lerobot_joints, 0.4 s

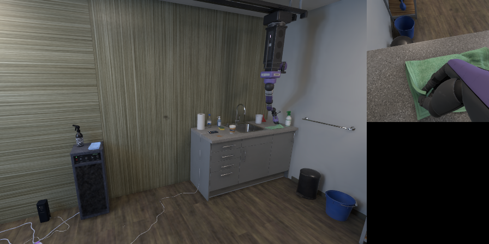R joints -38 48 17 45 -62 137, 544 238 55, 58 13 -81, -53 -69 -49, 0, tips 18 39 122, 21 53 120, 5 45 116, -12 48 115, -24 51 106. Torso joints 523. Base. Camera -1938 -1733 772, 38 89 -24, 92 -39 0
{"j1.pos": -37.8, "j2.pos": 48.0, "j3.pos": 17.0, "j4.pos": 45.2, "j5.pos": -62.1, "j6.pos": 136.6, "grip.pos": 0, "thumb_x.pos": 17.9, "thumb_y.pos": 39.5, "thumb_z.pos": 122.0, "index_x.pos": 20.9, "index_y.pos": 53.4, "index_z.pos": 119.9, "middle_x.pos": 5.0, "middle_y.pos": 45.0, "middle_z.pos": 115.8, "ring_x.pos": -11.5, "ring_y.pos": 48.0, "ring_z.pos": 115.3, "little_x.pos": -24.2, "little_y.pos": 50.5, "little_z.pos": 105.7, "t1.pos": 522.7, "forward.pos": 0.0, "left.pos": 0.0, "turn_left.pos": 0.0}

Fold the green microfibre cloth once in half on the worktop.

{"j1.pos": -37.3, "j2.pos": 47.5, "j3.pos": 14.2, "j4.pos": 32.5, "j5.pos": -56.3, "j6.pos": 147.5, "grip.pos": 0, "thumb_x.pos": 19.7, "thumb_y.pos": 46.9, "thumb_z.pos": 119.0, "index_x.pos": 20.3, "index_y.pos": 44.8, "index_z.pos": 116.3, "middle_x.pos": 5.0, "middle_y.pos": 44.8, "middle_z.pos": 115.7, "ring_x.pos": -11.5, "ring_y.pos": 47.8, "ring_z.pos": 115.2, "little_x.pos": -24.3, "little_y.pos": 51.1, "little_z.pos": 105.8, "t1.pos": 522.7, "forward.pos": 0.1, "left.pos": 0.0, "turn_left.pos": 0.0}
